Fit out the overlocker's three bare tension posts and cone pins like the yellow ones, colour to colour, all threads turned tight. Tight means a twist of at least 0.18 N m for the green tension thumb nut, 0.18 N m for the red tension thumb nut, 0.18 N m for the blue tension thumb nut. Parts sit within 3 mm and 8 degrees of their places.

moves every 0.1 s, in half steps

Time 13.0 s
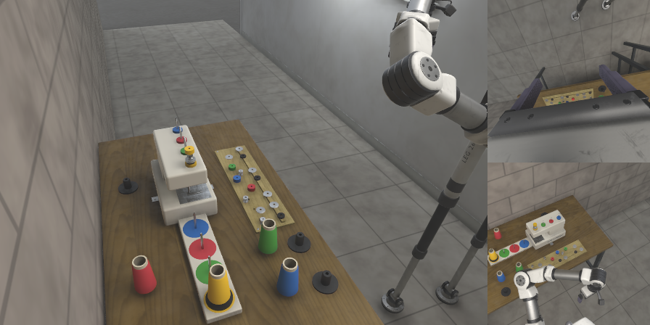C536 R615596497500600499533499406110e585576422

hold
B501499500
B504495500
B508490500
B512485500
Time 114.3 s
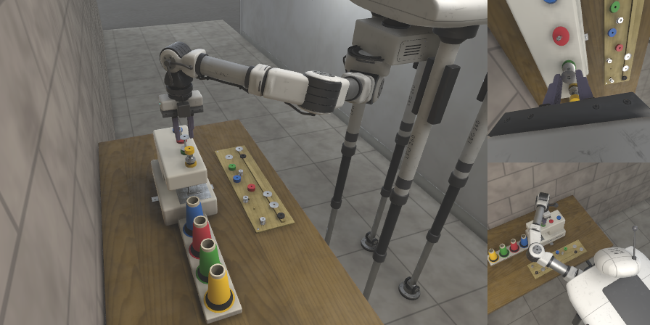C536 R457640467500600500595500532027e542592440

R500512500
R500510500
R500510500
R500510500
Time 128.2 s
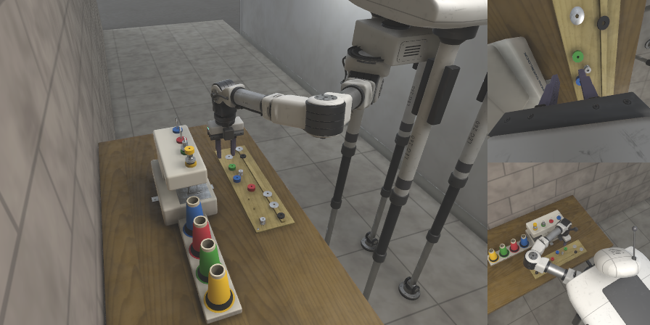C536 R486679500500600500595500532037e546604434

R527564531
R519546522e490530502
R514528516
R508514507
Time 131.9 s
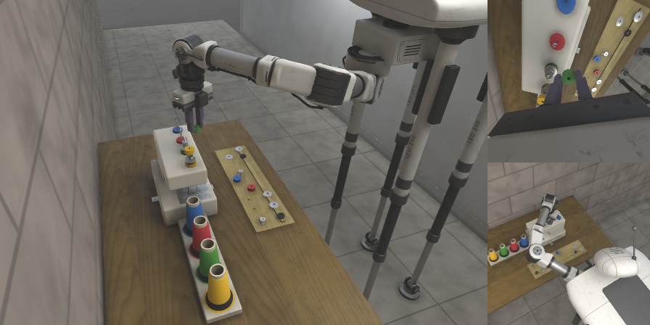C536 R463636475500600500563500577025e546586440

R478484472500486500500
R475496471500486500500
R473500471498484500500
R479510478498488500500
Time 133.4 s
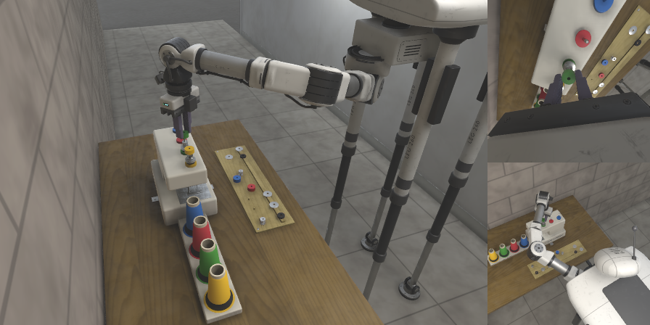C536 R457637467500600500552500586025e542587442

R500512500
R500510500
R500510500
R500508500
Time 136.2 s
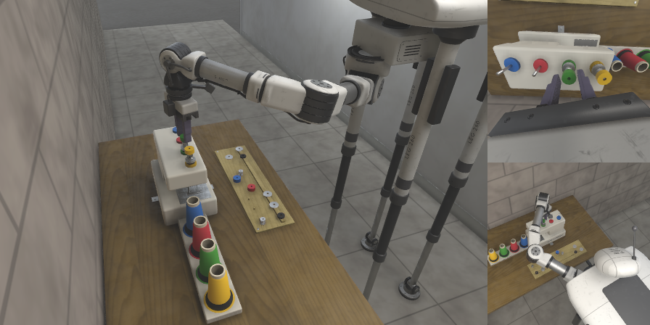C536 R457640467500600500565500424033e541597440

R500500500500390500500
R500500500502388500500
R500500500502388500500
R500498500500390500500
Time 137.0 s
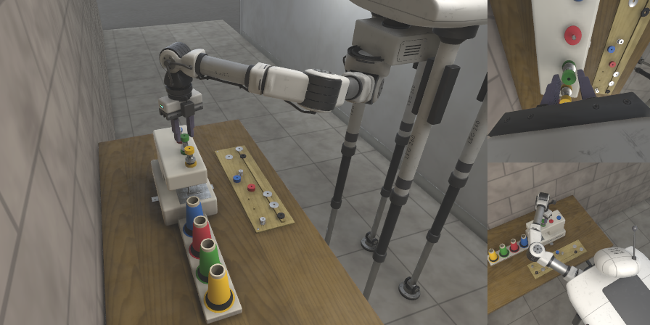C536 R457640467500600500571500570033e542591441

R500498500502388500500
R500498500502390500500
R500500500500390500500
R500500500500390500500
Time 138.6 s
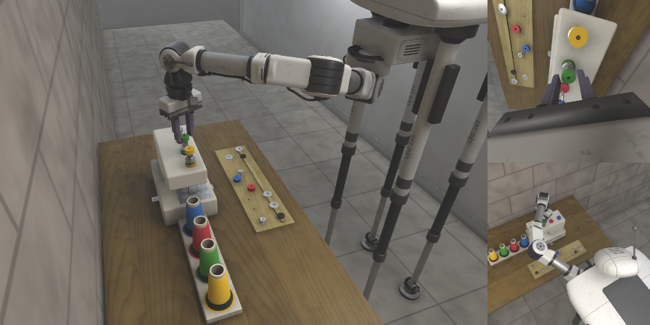C536 R457639467500600500433500425033e543583443

R500500500500460500500
R500500500502486500500
hold
R500500500500500500500
hold
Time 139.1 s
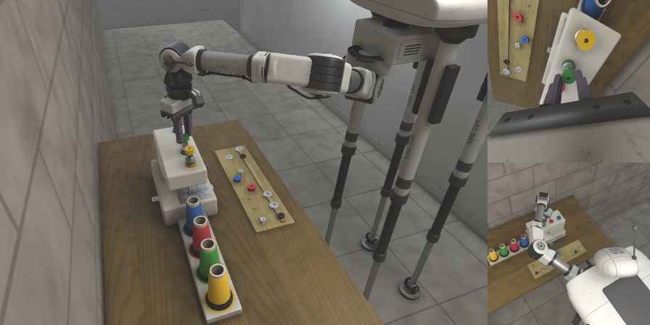C536 R457639467500600500443500418026e544582443

hold
R500500500500528500500
R500500500500558500500
R500500500500584500500e496524491
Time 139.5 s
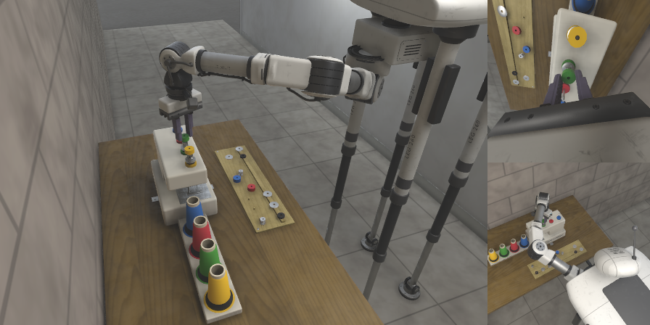C536 R457639467500600500422500437026e543583443

R500500500500600500500
R500500500500608500500
R500500500498610500500
R498500498498610500500
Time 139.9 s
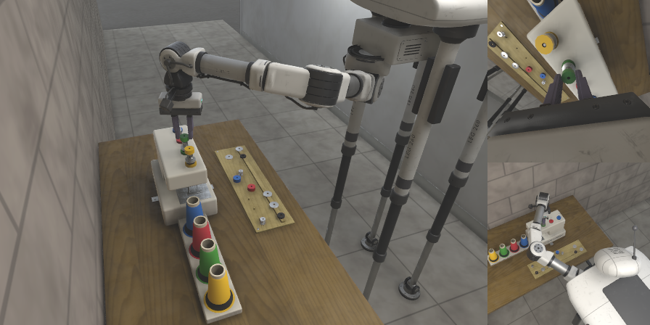C536 R457639467500600500401500512026e543588441

R498500498500610500500
R498500498500610500500
R498500498500610500500
R498500498500610502500
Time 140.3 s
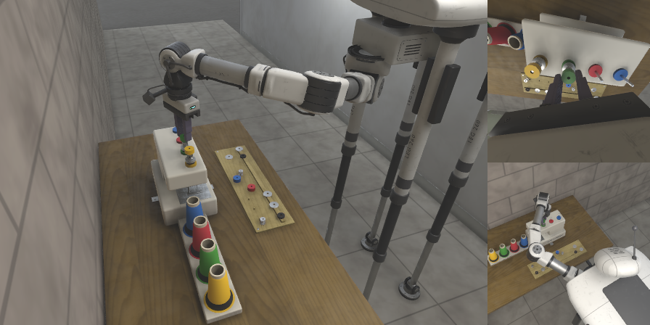C536 R457639467501600500441500581026e542592440

R498500500500610502500
R498500500498610502500
R498500500498610500500
R498500500500610500500
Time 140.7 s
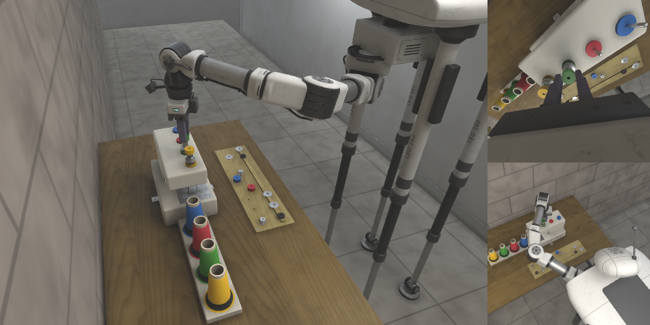C536 R457639467501600500519500598026e541595440

R498500500500610502500
R498500500500610502500
R498500500498610500500
R498500500498610500500
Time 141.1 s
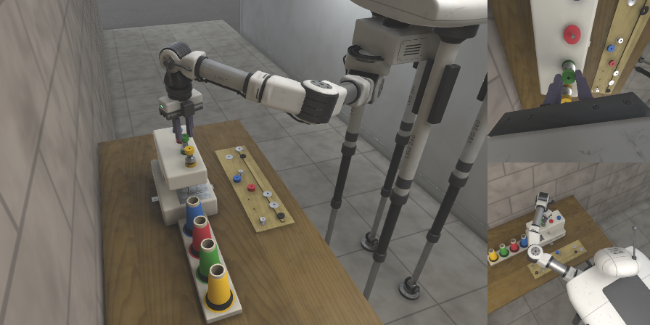C536 R457639467500600500585500553026e541597439

R498502500500610500500
R498502500500610502500
R498502500500610502500e502496500
R498500500500610500500
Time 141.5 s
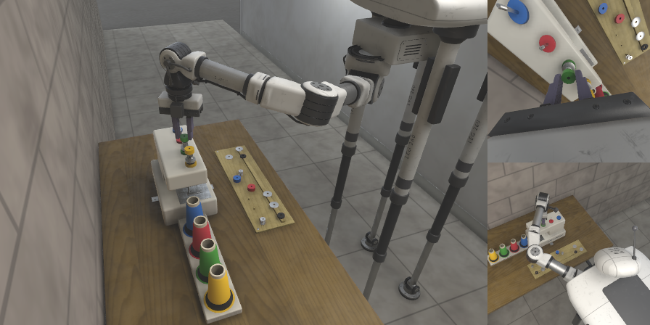C536 R457640467500600500597500475026e541598439

R498500500500610500500
R498500500500610500500
R500500500498610500500
R500500500498610502500
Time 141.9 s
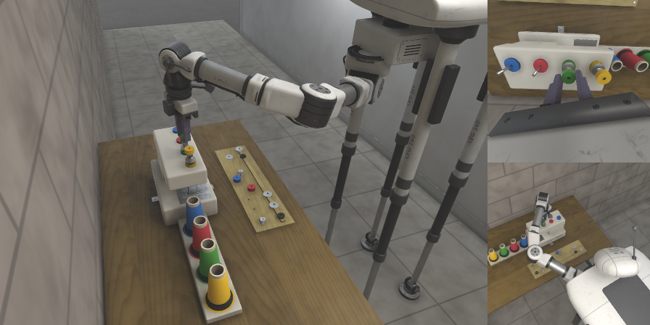C536 R457640467500600500547500412026e540600439

R500500500500608500500
R500500500500592500500
R500500500500566500507
R500500500500512500500
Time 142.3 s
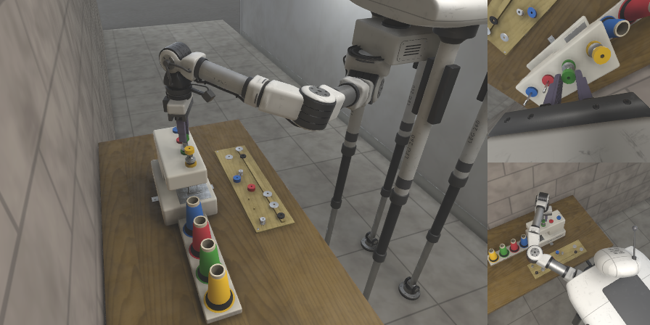C536 R457640467500600500492500400026e540601439

R500500500500460500500
R500500500500420500500
R500500500500398500500
R500500500500390500500
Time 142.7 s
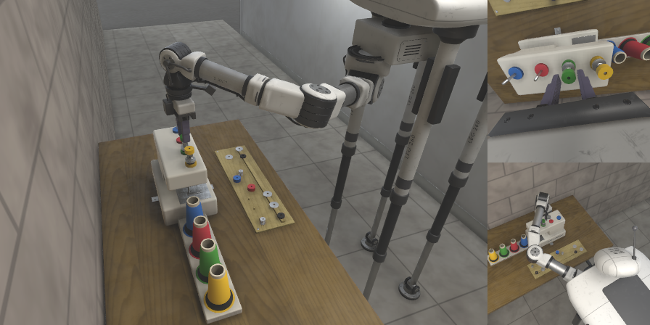C536 R457640467500600500551500414033e540600439

R500500500500390500500
R500500500502390500500
R500500500502390500500
R500500500500390500500
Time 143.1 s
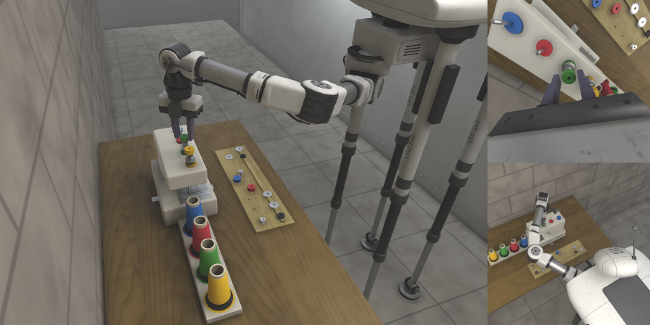C536 R457640467500600500598500479033e541597440

R500500500500390500500
R500500500500388502500
R500500500500388500500
R500500500502390500500
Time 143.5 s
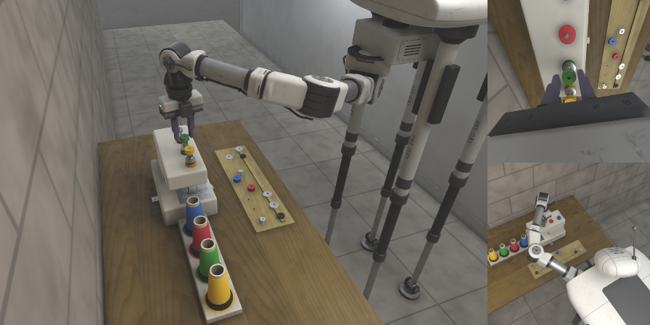C536 R457640467500600500582500557033e541594440

R498500500502390500500
R500500500500390500500
R500500500500390500500
R500500502500390500500
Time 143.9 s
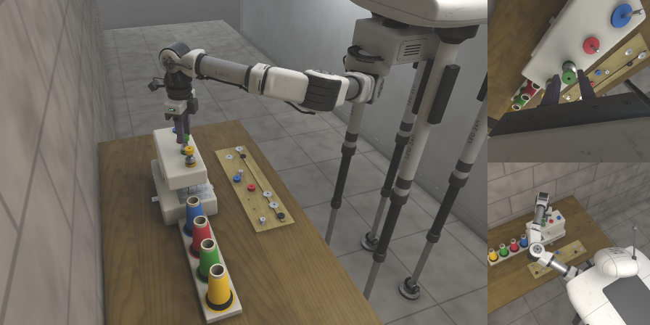C536 R457640467500600500514500599033e542591441

R500500500500388500500
R500498500500390502500
R500500500500390500500
R500500500500390500500
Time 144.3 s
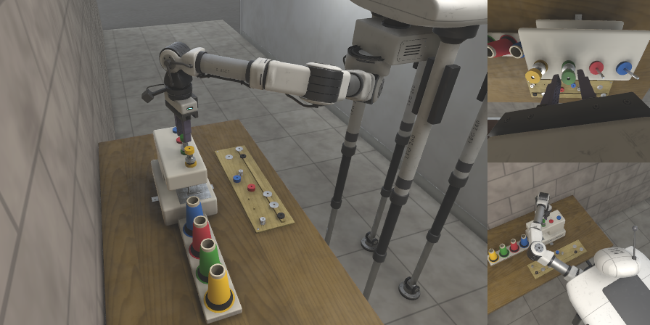C536 R456640467500600500437500577033e543587442

R500500500502390500500
R500500500502388500500e502504498
R500500500500388500500
R500502500500390500500e500496502
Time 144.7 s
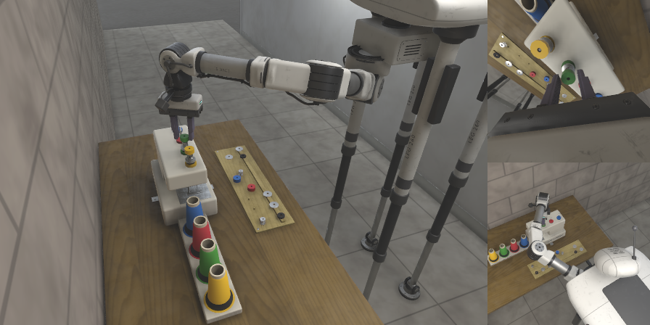C536 R457640467500600500400500506033e543585442

R500498500500390500500e500506498
R500500500500390500500
R500500500500392500491e500494502
R500500500500408500500
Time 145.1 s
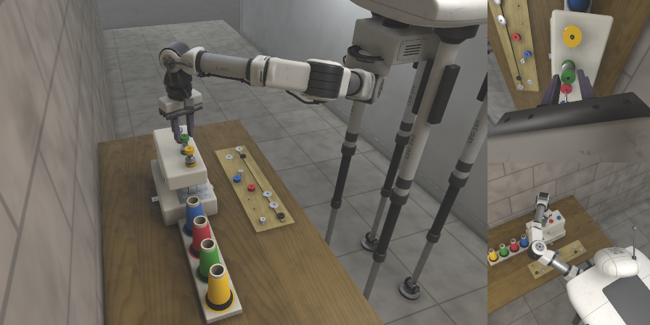C536 R457640467500600500426500433033e543585442

R500500500502428500500
R500500500500460500500
R500500500500486500500
hold
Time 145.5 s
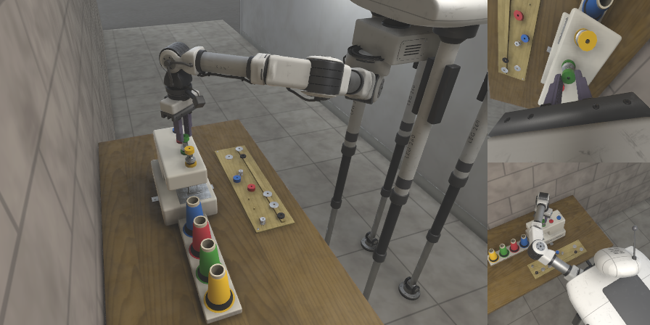C536 R457640467500600500446500416025e543583443

hold
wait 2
R500500500500528500500
R500500500500558500500
R500500500500584500500
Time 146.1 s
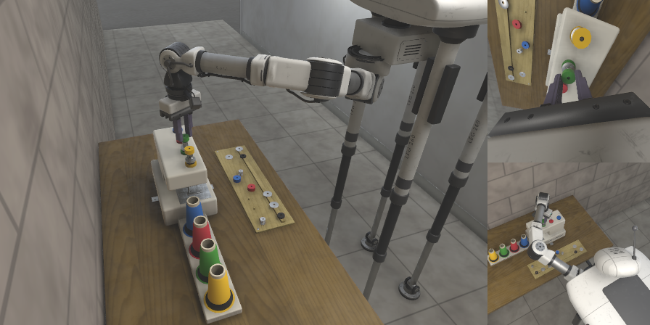C536 R457640467500600500429500429025e543584443

R500500500500602500500
R500500500500610500500
R500500498498610500500
R498500498498610500500
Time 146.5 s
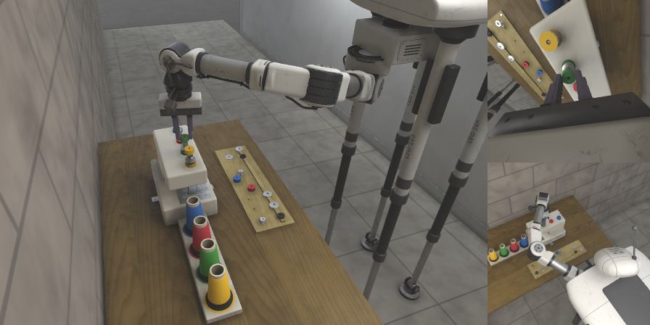C536 R457640467500600500400500500025e542588441

R498500498500610500500
R498500500500610500500
R498500500500610502500
R498500500500612502500
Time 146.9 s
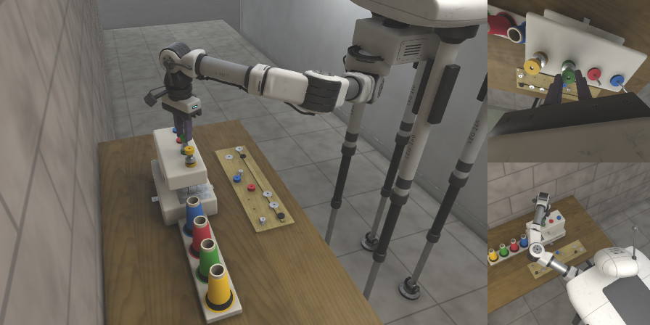C536 R457640467500600500432500573025e542592440

R498500498500612500500
R498500500498610500500
R498500500498610502500
R498500500500612502500
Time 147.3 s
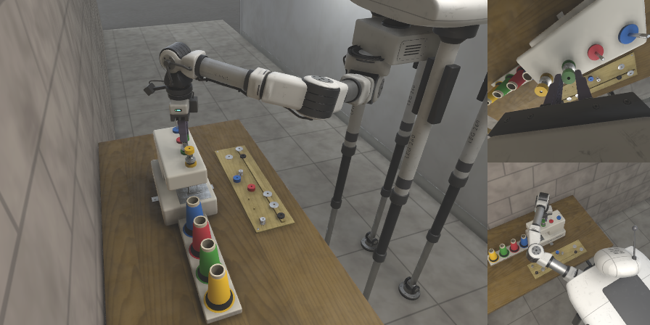C536 R457640467500600500507500600025e541595440

R498500500500612500500
R498500500500610500500
R498500500500610500500
R498500500500610500500
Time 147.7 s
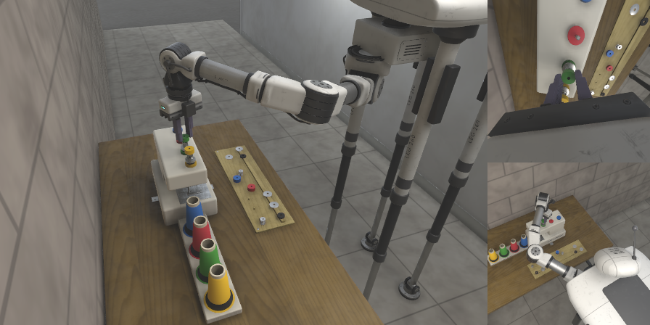C536 R457640467500600500578500562025e541598439

R498500500500612500500
R498500500500612502500
R498500500500610502500e502496500
R498500500498610500500
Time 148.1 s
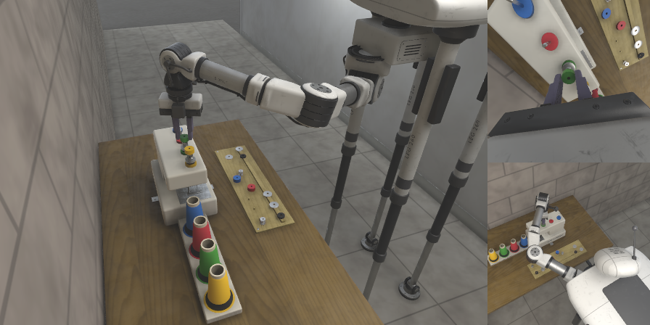C536 R457640467500600500599500485025e541599439

R498500500498610500500
R498500500500612500500
R500500500500612500500
R500500500500610500500
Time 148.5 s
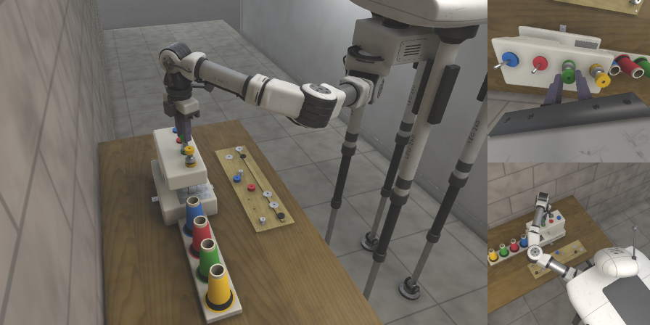C536 R457640467500600500556500417025e540600439

R500500500500606500500
R500500500500592500500
R500500500498568500508
R500500500500514500500
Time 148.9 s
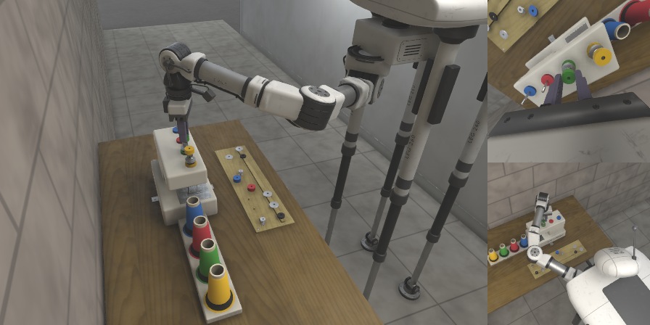C536 R457640467500600500493500400025e540601439

R500500500500460500500
R500500500500420500500
R500500500500398500500
R500500500500390500500
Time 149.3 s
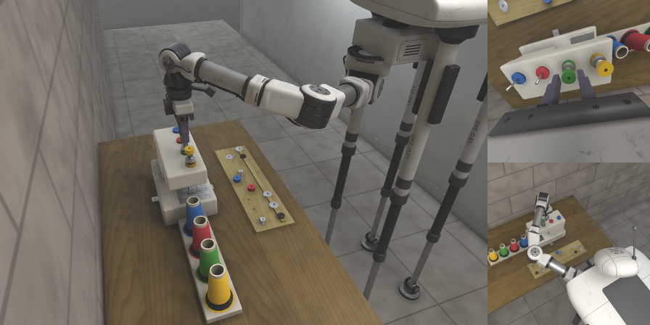C536 R457640467500600500541500409033e540600439

R500500500500390500500
R500500500500390502500
R500500500502390502500
R500500500502388500500
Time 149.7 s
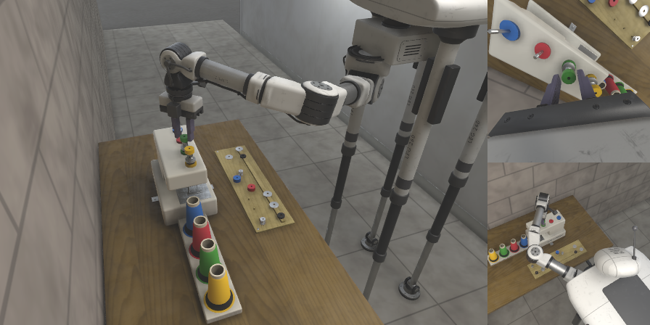C536 R457640467500600500595500468033e541598439

R498500500502388500500
R498500500500390500500
R500500500500390500500
R500500500500390500500
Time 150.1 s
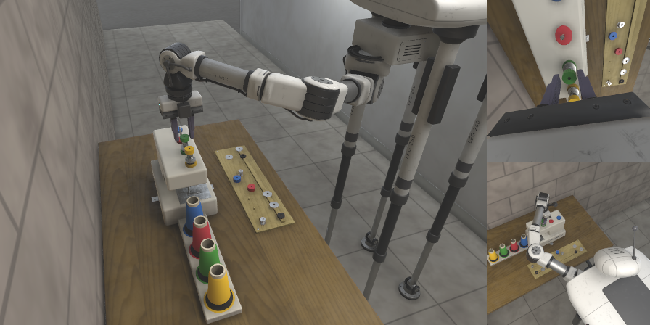C536 R456640467500600500588500548033e541595440

R500500500500390500500
R500500500502390500500
R500500500502390500500
R500498500500388500500
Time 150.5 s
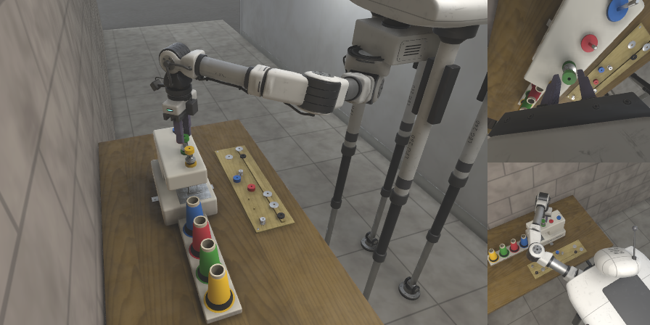C536 R456640467500600500525500597033e542591441

R500500500500388500500
R500500500500390502500
R502500500500390500500
R500500500500390500500
